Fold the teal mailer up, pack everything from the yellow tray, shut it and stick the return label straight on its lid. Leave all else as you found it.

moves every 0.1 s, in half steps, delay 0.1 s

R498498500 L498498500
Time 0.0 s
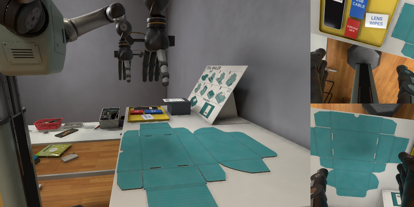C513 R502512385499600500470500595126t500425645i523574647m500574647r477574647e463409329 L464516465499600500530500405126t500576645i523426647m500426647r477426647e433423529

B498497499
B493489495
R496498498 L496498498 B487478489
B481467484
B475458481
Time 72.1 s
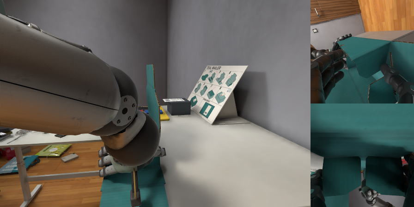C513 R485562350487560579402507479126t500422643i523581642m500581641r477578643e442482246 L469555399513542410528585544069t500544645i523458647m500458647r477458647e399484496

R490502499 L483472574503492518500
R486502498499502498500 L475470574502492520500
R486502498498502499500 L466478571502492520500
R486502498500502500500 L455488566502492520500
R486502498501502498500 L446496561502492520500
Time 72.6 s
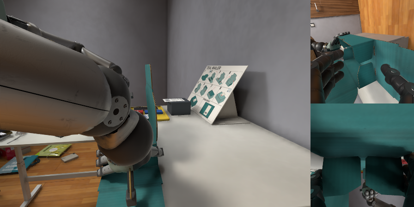C513 R483561350489561579402507481126t500421642i523581643m500580641r477578643e441482244 L464550418513546412513587547069t500544645i523458647m500458647r477458647e386478502

L445510544502494520500
L449520528504494516500
L460524515502496513500
L471520506501496509500
L485512500501498504500
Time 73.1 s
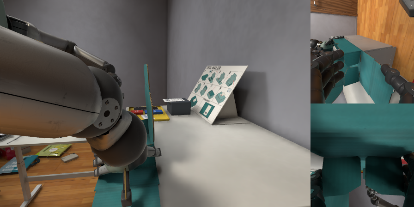C513 R482561350490560579402507482126t500421642i523581643m500580641r477578643e440482243 L452552429511549414497587549069t500544645i523458647m500458647r477458647e375476505

L492504498
hold
hold
L506518508500502500500e522500496
L514536515500504500500
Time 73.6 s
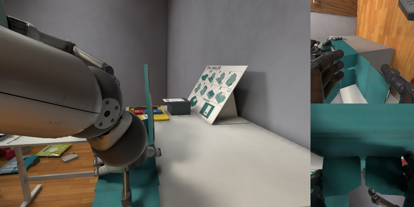C513 R482561350490560579402507482126t500421642i523581643m500580641r477578643e440482243 L449555430511550414494587550069t500544645i523458647m500458647r477458647e374476505

L526528512
L530512505
L531500501
L527496502t500498501i500501500m500502500r500502500
L514488502t500497500m500501500r500501500
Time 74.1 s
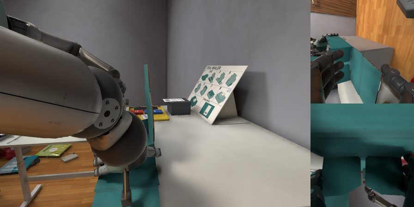C513 R482561350490560579402507482126t500421642i523581643m500580641r477578643e440482243 L456560432509550414495587549069t500545645i523458647m500458647r477458647e383478503

L503480503t500492500i500504500m500504500r500504500
L498468499t500483498i500509499m500508499r500508499
L499458496t500481497i500510499m500510499r500510499
L506448487t500479495i500511498m500511498r500511498
L513442479t500490497i500504499m500505499r500505499
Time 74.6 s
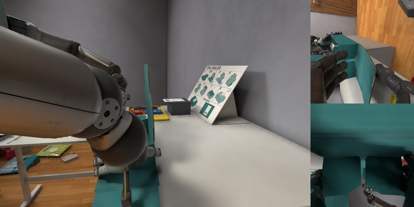C513 R482561350490560579402507482126t500421642i523581643m500580641r477578643e440482243 L458554433509550414495587550050t500532644i523465646m500465646r477465646e382476503

L521438471496500499500t500509502i500499501m500499501r500499501
Rt500517506i500481507m500500501r500490504 L533436462492500500500t500511504i500500502m500500502r500500502
Rt500506502i500494502m500500501r500497501 L538442451488500498500t500512504i500500501m500500501r500500501
Rt500499500i500501500m500500499r500501500 L542452444488500498500t500504501
Ri500501500m500500499 L541466441486500498500t500499500i500504500m500503500r500504500
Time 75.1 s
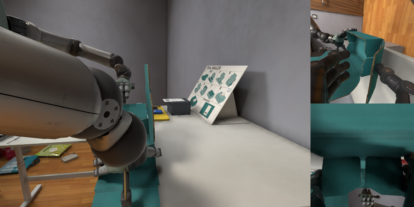C513 R482562350490560579402507482126t500420642i523582642m500581642r477579642e440482243 L466537422510545411495590544048t500535646i523469647m500469647r477469647e384474503

Rt500499500i500500499m500501499r500501500 L537478440486500498500t500492498i500503499m500503499r500503499e546510485
Rt500501500i500500499m500502499r500500499 L528492442486500498500
Rt500499499i500502498m500504497r500502498 L520502448486500498500t500493499i500502500m500502500r500502500
Rt500499499i500503498m500503498r500502498 L509514457488500498500t500494499i500502500m500502500r500502500
Rt500499499m500501499r500502498 L502520465t500495499i500503500m500503500r500502500
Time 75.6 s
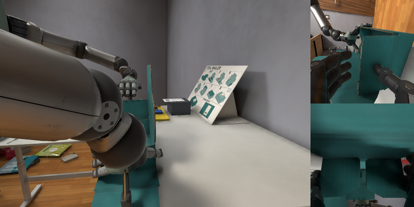C513 R482562350490561579402507482126t500417640i523584640m500583639r477582640e439482243 L474534408509533406496594533039t500529644i523472646m500472646r477473646e395478499

Rm500499501r500501499 L500522481496498499500t500494499i500504499m500504499r500504499
Rt500500499m500498501 L499522496500498500500t500494499i500504499m500504499
R498498499500500500500m500497502 L496528507514500502500t500495499i500506499m500504499r500504499
R498498499t500496497i500501499m500505498r500506497 L496536513529500502500t500500501i500506499m500503500r500503500
Rt500496498i500500501 L498536508544500505500t500507503i500504500m500501501r500501501
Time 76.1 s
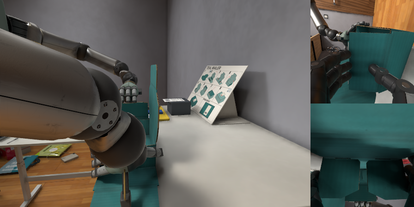C513 R482562350490561579402507482126t500415638i523586639m500583640r477585639e439482243 L475539405509536407497593536030t500520642i523470647m500472646r477472646e398481497

Rt500502502i500497502m500503499r500501500 L497536497558498507500t500513504i500504499m500501500r500501500
Rt500509505i500494503m500497501r500494503 L500532481566498510500t500521505i500505498m500501499r500501499e563450471
Rt500515507i500492503m500494503r500491505 L501522471569500508500t500518504i500505498m500503499r500503499
Rt500510505i500495502m500496502r500493504 L501506477563500507500t500507501i500501500m500499500r500499500
Rt500506503i500495502 L496506486555500504500t500500499i500499500m500499500
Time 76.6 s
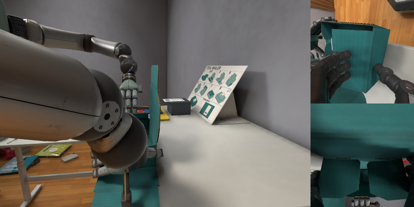C513 R482562350490560579402507482126t500418640i523583641m500583640r477586638e439483243 L475547403506579439492562578044t500533645i523472646m500472646r477471646e409470492

Rt500501501i500495502 L496512493545500503500t500498499
Rt500500501i500496502r500497501 L497516495539500503500t500498499i500500501m500501500r500501500
Rt500499500i500499501m500501500r500499501 L497516495534500504500t500498500i500501500m500501500
Rt500499500r500501501 L497516497530500503500t500494499i500503500m500503499r500504499
Rt500499500i500500501 L499514498529500502500t500488498i500506499m500506499r500507499e544476446
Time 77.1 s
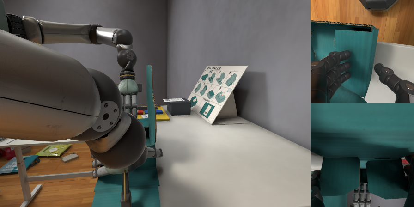C513 R482562350490560579402507482126t500417640i523583641m500583640r477585639e439483243 L475550401503596471490529595043t500532645i523471646m500471647r477471647e426461478

Rm500501500r500499501e508494507 L498514499526500504500t500487497i500507499m500507499r500508499
L498516501524500503500t500494499i500504500m500504500r500504500
Ri500498502m500499501r500497502 L497520503522500503500t500503501i500500501m500500501r500501500
Ri500498501r500498501 L498522501520500502500i500499500m500499500r500499500
L498522501518500501500
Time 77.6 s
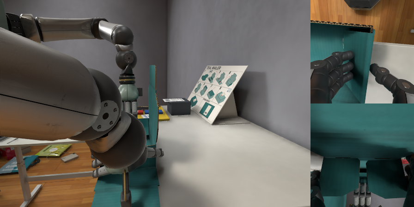C513 R482562350490560579402507482126t500414639i523584642m500584640r477586640e440481243 L475555401501600492490508599030t500523643i523475646m500475646r477476646e435457465

L496522505512500502500t500502500
Rr500499500 L496520507506500500500t500497500i500503500m500503500r500504500
L495518511506500500500r500504500
L496518513508500500500e510498480
Rm500501500 L496512511t500498500i500503500m500503500r500503500e508490481
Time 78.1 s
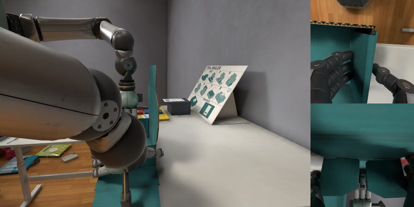C513 R482562350490561579402507482126t500415639i523583642m500583641r477585640e440481243 L475560403500600502490498599029t500524644i523476646m500477646r477477646e439458459

L498502506500500500500t500497500i500503500m500503500r500503500e500486494
L496498505488500498500t500497499i500503500m500503500
Rm500499500 L498494508478500497500t500496499i500503500m500503500r500503500
L497494510471500498500t500495498i500504499m500504499r500504499
Ri500501499 L497494510471500498500t500494498i500505499r500505499
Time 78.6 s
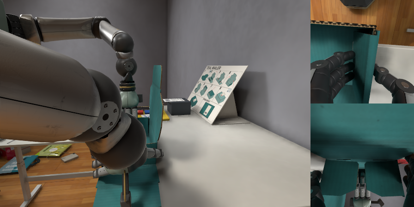C513 R482562349490560579402507482126t500415639i523582642m500584641r477584640e440482243 L475560404501600493490507599025t500522644i523479646m500479646r477479646e437457463

Rt500497498i500504497m500503498r500502499 L498492506474500496500t500493498m500504499
L499492504478500497500t500493498i500504499m500504499r500504499
Rt500499499i500502499m500501499r500501500 L497496503484500499500t500492498i500504499m500504499r500504499
Rt500498498i500502498m500502498r500502499 L498498501490500499500t500492498i500505499m500505499r500505499
Rm500502499 L498498499494500498500t500492498i500506499m500506499
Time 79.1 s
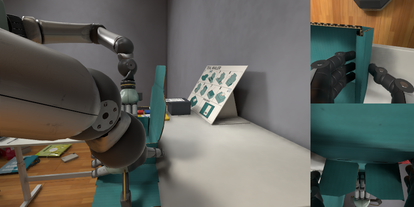C513 R482562350490561579402507482126t500413638i523586640m500585640r477586639e440482243 L475559405502596473490527596020t500519643i523481646m500481646r477482646e428461476

Ri500501499m500502499 L498498499496500499500t500492497i500507498r500506498
L498498501496500499500t500490497i500508498m500507498r500507498
L498498501496500499500t500489497m500508498r500508498
L498498501494500500500t500489496i500509497
L498498501494500500500t500487495i500509497m500509497r500508497
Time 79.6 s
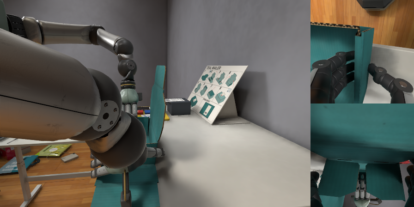C513 R482562350490561579402507482126t500412637i523587638m500587638r477587638e440482243 L475559405503595470490530595018t500518643i523482646m500482646r477483646e426462478

L498498501494500498500
L498498499494500498500t500486495i500511497m500510497r500510497
hold
L498500501t500484494i500511496m500511496r500510496
L498502499512500502500
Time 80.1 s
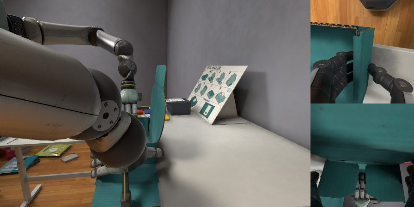C513 R482562350490561579402507482126t500412637i523587638m500587638r477587638e440482243 L475559405504594466490534593017t500518643i523482647m500483646r477483647e424463480

L499504498526500504500t500483493i500512496m500511496r500511496e545474449
L500502494534500504500
L498504493539500503500t500480492i500512496m500511496r500511496
L497508497539500504500t500479490
L496508499534500504500t500477489i500510496
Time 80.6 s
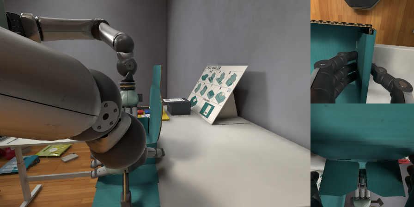C513 R482562350490561579402507482126t500412637i523587638m500587638r477587638e440481243 L475560404501599488490512599017t500519644i523484646m500485645r477485645e434457467

L498508501524500503500t500475488
hold
Lt500472486
hold
Lt500471485i500510497
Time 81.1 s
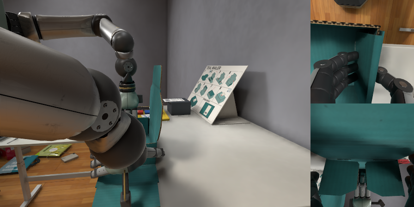C513 R482562349490560579402507482126t500412637i523587638m500587638r477587638e440481243 L475560404500600504490496599017t500521645i523486645m500486644r477487644e440455457

hold
L496506505496498501500t500470484m500509498
L496502505484498499500
L496498505473500498500
L496496507471500498500
L496496507473500498500
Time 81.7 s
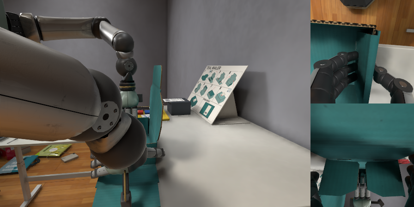C513 R482562350490560579402507482126t500412637i523587638m500587638r477587638e440481243 L475560404501600493489507599017t500519644i523485645m500485645r477485645e436457465

L496494505476500497500i500513495m500512496r500512497
L499492504480500498500
L497494503486500498500t500475487i500515494m500514495r500514495
L498498501490500499500
L498500501490500499500
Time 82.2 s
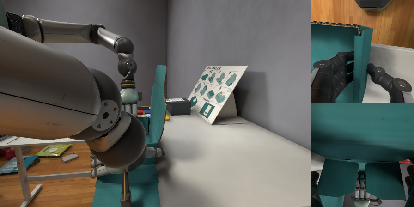C513 R482562350490561579402507482126t500412637i523587638m500587638r477587638e440481243 L475559405503596473490527596013t500515643i523484646m500484646r477484646e427461477

L499500502490500499500
L498498501490500499500t500477488i500515494m500514495r500514495
L498500499502500501500
L499502498520500502500
L499504496532500504500e550472440
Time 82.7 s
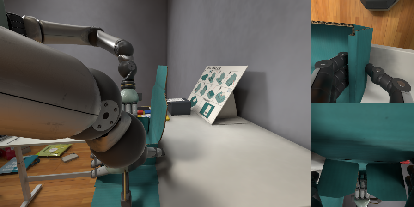C513 R482562350490561579402507482126t500412637i523587638m500587638r477587638e440481243 L475559405503594466490534593009t500513642i523486645m500486645r477487646e425463480

L498504493537500503500
L499504496539500504500
L499504498538500505500
L498506499530500503500t500475487i500510497m500510497r500509497
hold
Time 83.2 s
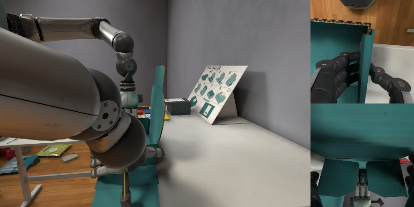C513 R482562350490560579402507482126t500412637i523587638m500587638r477587638e440482243 L475561404500600498490502599007t500515643i523490644m500490644r477490644e438457461

hold
Li500509497m500509497r500509497
hold
Rt500495497i500505497m500504497r500504497 Lt500488495i500505499m500505499r500505499
Rt500495496i500505496m500505496r500505496 Lt500501500i500501500m500501500r500501500
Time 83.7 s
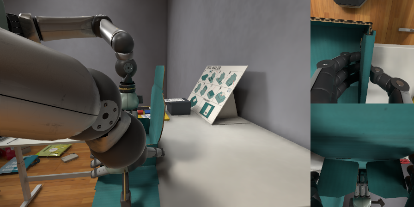C513 R482562350490561579402507482126t500412637i523587638m500587638r477587638e440482243 L475561404500600505490495599004t500512642i523490644m500490644r477490644e440456457

L498502501i500499500m500499500r500499500
hold
Lt500500499i500499500m500499500r500499500
Li500499500m500499500r500499500
Lt500504500i500496500m500495500r500495500
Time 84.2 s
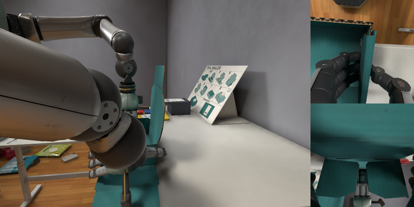C513 R482562350490560579402507482126t500407633i523591635m500592635r477592635e440482243 L475561404500600505490495599008t500514643i523489644m500489645r477489645e440456457

Ri500501500 Lt500504500i500495500
Lt500504500
Lt500503501i500496501m500496501r500496501
R500496487 L498478501498500499500t500503501i500496501m500496501r500496501
R502492461 L498444501492500500500t500503502i500496502
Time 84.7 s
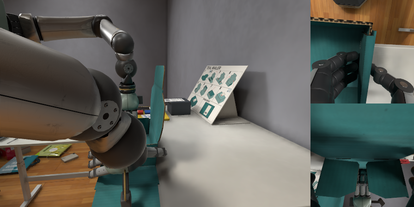C513 R482562350490560579402507482126t500407633i523592635m500592634r477592635e440482243 L475561404500600505490495599017t500518643i523484644m500484645r477484645e440456457

R502486438t500502501i500497502m500497502r500497502 L498420501490500499500t500503501m500497501r500497501e478452523
R505482424t500500501i500499500m500499501r500499501 L496416501t500503501i500498501e481436507
R503478430499502504500t500507504i500496502m500495503r500495503 L498432487t500504501i500497501m500496501r500496501e494448486
R495474448499506510500t500500501i500497503m500498502r500498502 L505458462i500497500e511474464
R491470468500512519500t500503503i500497503m500496504r500495504 L511480443e522490448
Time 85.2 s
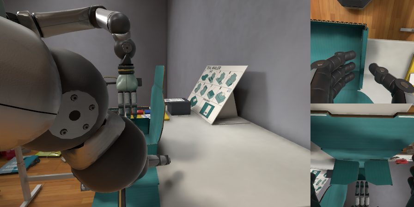C513 R483558334490561579402506483126t500408634i523590636m500590636r477590636e433478236 L475544403500600500490500599025t500522644i523479646m500479646r477480646e436444460

R489470480499516525500t500502502i500496503m500497503 L513494437
R488472484498518527500t500506504i500494504m500494504r500495504 L511510438
R485472487499520529500t500507505i500494504m500493504r500494504 L506528447
R482476490499520529500i500495503m500493504r500494504 L502546465
R481478492499518529500t500505503i500495503m500495503r500494503 L500560485
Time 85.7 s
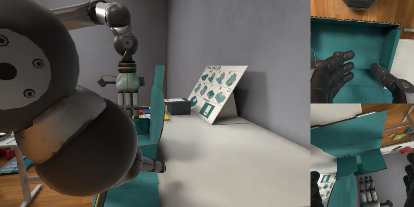C513 R481551327489559580401484498126t500413638i523584641m500584641r477584641e427475231 L478544387500600501490499599029t500524645i523477646m500477647r477477647e442445446

R481480492499518529500t500507504i500495503m500495503r500494503 L499560498
R481482492498518529500t500506504m500496503r500495503 L499550504
R483484493498518529500i500496503m500495503r500496503 L498532501
R483486493500520527500t500505503i500495503m500495502r500496502 L498514501
R486488491500520527500t500506502i500495502m500493501r500494501
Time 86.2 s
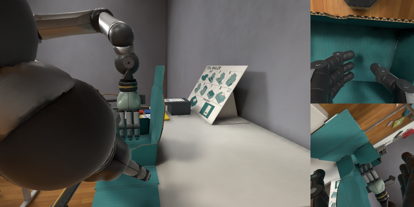C513 R476546325488557581411458516126t500420643i523578645m500577645r477576646e422475227 L479558385500600500490500599029t500524645i523477646m500477647r477477647e445454443

R488488492499518529500t500506501i500494501
R487492494499518529500i500494500m500495500r500495500
R488494492498520529500t500501500i500495500r500497500
R488494490498520527500t500503500i500496500m500496500r500495500
R488496492500518527500t500504500i500496500m500497500
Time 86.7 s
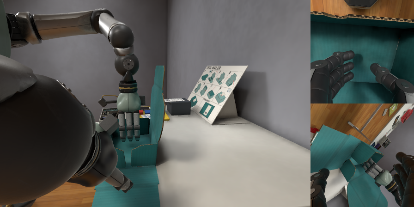C513 R473544322488555583430437532123t500427645i523569647m500568647r477568647e417475225 L479558385500600500490500599029t500524645i523477646m500477647r477477647e445454443

R488502492499518529500t500504500i500496500m500495500r500496500
R487504494498518529500t500504500i500496500r500497500
R487506494499520529500t500504500i500496500m500496500r500496500
R487508496500520527500i500496500m500497500r500496500 L498498501
R487512496498520527500t500506500i500496500m500496500r500496500
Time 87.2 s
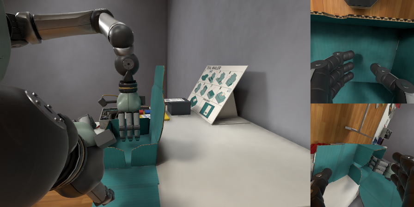C513 R471545320489552584456421543111t500433645i523562647m500562647r477562647e414476223 L479558385500600500490500599029t500524645i523477646m500477647r477477647e445454443

R488512498498518529500t500504500i500496500m500496500r500496500
R488516498499518529500t500506500i500496500m500495500r500496500
R487518500500520527500t500503500i500496500m500495500r500496500e501500498
R484520499499516523500t500505499i500496500m500495500r500496500
R479520500500510515500t500503499i500496500m500496500r500496500
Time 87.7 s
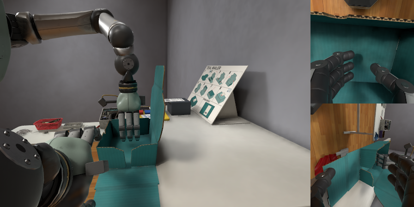C513 R468549319491551586486414549098t500439646i523557647m500556647r477556647e411476222 L479558385500600500490500599029t500524645i523477646m500477647r477477647e445454443

R475522499t500505499i500496500m500495500r500496500
R477518499499502502500t500505500i500496500m500495500r500496500
R482512499i500495500r500496500
Rt500503500m500498500
Rt500504500r500498500
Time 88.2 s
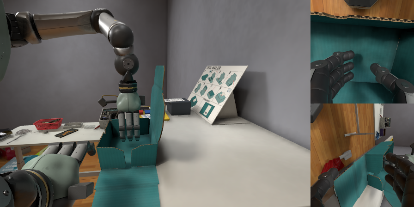C513 R463554318491550586495414550086t500445645i523551647m500549647r477551647e409477221 L478558385500600500490500599029t500524645i523477646m500477647r477477647e445454443

Rt500504500i500499500
Rt500505500i500497500m500497500r500497500
Rt500501500i500500499m500499500r500499500
R497498503t500501500i500499500
Ri500501500m500501500 L497498503
hold
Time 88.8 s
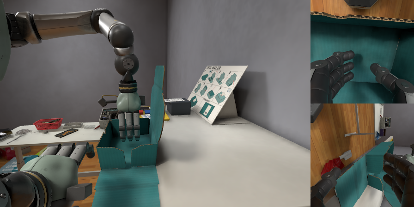C513 R463554318491550586495414550080t500450645i523548646m500547647r477548647e409477221 L478558385500600500490500599029t500524645i523477646m500477647r477477647e445454443

hold
hold
R505524504 L499516504
R513548506t500506500i500497500m500497500r500497500 L499532504e505516491
R521540506t500502500i500499500m500499500r500499500 L499534502
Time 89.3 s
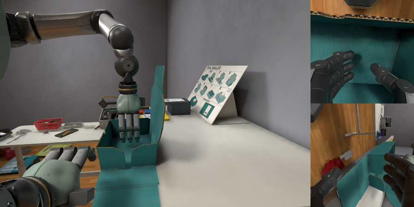C513 R463558319491550586495414550080t500450645i523548647m500548647r477548647e410478222 L478561386500600500490500599029t500524645i523477646m500477647r477477647e445455443

R529518502t500504500i500495500m500496500r500496500 L499524502
R532502504t500508500i500495500m500496500r500496500 L498512501
R534496504t500517499i500491500m500491500r500491500 L497512503
R524490503t500499500i500498500m500498500r500498500
R508482500t500499500i500497500m500497500r500497500
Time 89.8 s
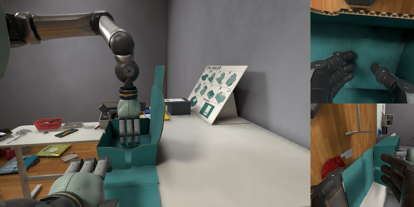C513 R472562319491550586495413550062t500461645i523541647m500541647r477541647e418481226 L479564386500600500490500599029t500524645i523477646m500478646r477478646e446457442

R499468502t500499500i500498500m500498500r500497500 Li500499501
R498456506t500508499i500497500m500497500
R502448513t500518497i500493499m500493499r500493499 Lr500499500
R506442521t500521496i500491499m500491499r500492499
R515436534504498499500t500524493i500489498m500488498r500489498 Lm500498501
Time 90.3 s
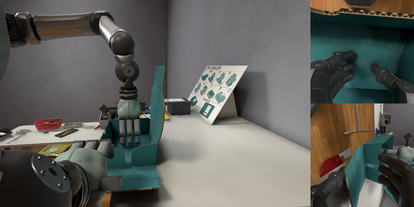C513 R472552321491550586495414550051t500467644i523536646m500536646r477536646e416479225 L479564386500600500490500599029t500525645i523477646m500478646r477478646e446457442

R521436546508498500500t500514496i500494499m500494499r500494499 Lr500498501
R526442558510500501500t500491503i500499501m500499501r500499501
R528452565512500502500t500490505e537504522
R526468566514500502500t500493504i500502501m500502501e536508526 Lt500501501
R522478565515500500500t500497502i500499501m500499501r500499501 Li500499502
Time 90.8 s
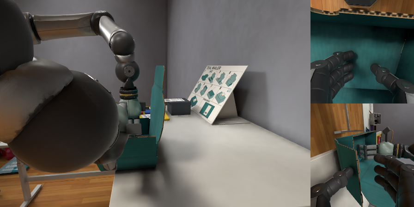C513 R479537335490543590495410543040t500472644i523530646m500530646r477531646e422478228 L479564386500600500490500599029t500524645i523477646m500478646r477477647e446457442

R515492561515500500500i500496500m500495500r500495500
R508502557515500500500t500499500i500495500
R502514549510500501500i500495500m500495500r500494500 L497514503m500498501
R500520535506502500500t500504499i500499500m500499500r500499500 Li500498501
R498522520t500511497i500497499m500496499r500496499 Li500497501
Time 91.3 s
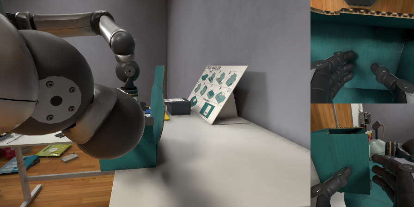C513 R482537349490533594496405532036t500472645i523526647m500525647r477525647e430484234 L479564385500600500490500599030t500525645i523478647m500477647r477477647e446457442

R498526506500500500500t500517495i500493498m500493498r500493498
R499528498488500498500t500514496i500492498m500492498r500492498 Lr500499500
R500530492471500498500t500509498
R499528498455500497500t500500501i500499500m500499500r500499500
R497522510445500496500t500492503i500502501m500503501r500503501e542454527 Li500496501
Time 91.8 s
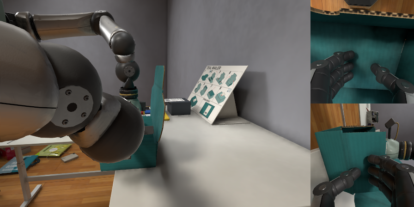C513 R482544348490545589495410544011t500489640i523519644m500518645r477518645e432484236 L479564386500600500490500599030t500525645i523478647m500477647r477477647e446457442

R495516522435502493500t500484505i500508502m500509502r500508502e561448548 Lm500498500
R496512528431502493500t500489504i500503502m500504502r500504502e574444571 Lr500501500
R495514524437500493500t500485504i500506502m500507502r500507501
R496520520445500494500t500478504i500510501m500509501r500509500 Li500496501
R495526515455500497500t500474504i500511501m500511500r500508500
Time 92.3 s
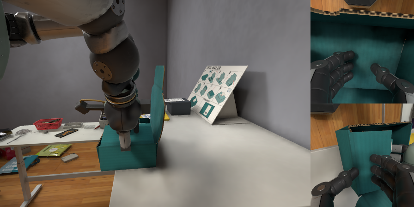C513 R482547352495585553491447584021t500485641i523523646m500524647r477525647e446471249 L479564386500600500490500599030t500525645i523478646m500477646r477477647e446457442

R496532513461500498500t500477506i500505501m500503500r500499500
R495538509465500498500t500473506i500504501m500503500r500499500 Li500496501
R496542505470500497500t500482507i500501501m500499500 Lt500501500
R497548503471502498500t500483507i500498500m500497500r500499500 Lm500499501
R497550503475502499500t500481508
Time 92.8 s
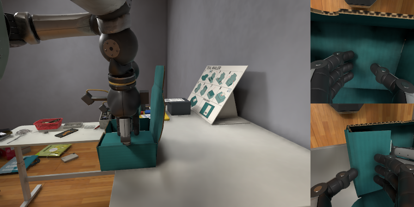C513 R482548353499597523489477597029t500484638i523531647m500531647r477528647e457463268 L479564386501600500490500599030t500524645i523477646m500476646r477477647e446457442

R497548503485500500500t500477509i500496500m500497500 Li500496502
Rt500473510i500495500 Lm500500501
Rt500471510m500499500
R497548497t500469510i500496500m500499500 Li500495502
R497550497499500502500t500479509m500498500r500499500
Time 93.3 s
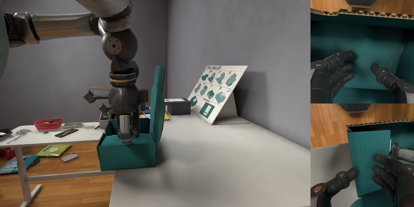C513 R482549354500599514490486598027t500483638i523529647m500527647r477527647e460460276 L479564386501600500490500599030t500524645i523477646m500476647r477477647e446457442

R497556497493500502500t500484508e506516521 Lt500501501
R497564497485500500500t500486507r500498500e511506539
R504502501502500501500t500490506i500498500r500499500e499500498 L504502501500500500500
Rt500493506i500498500r500499500e495518475
Rt500496503i500499500m500499500r500499500 Lm500501500
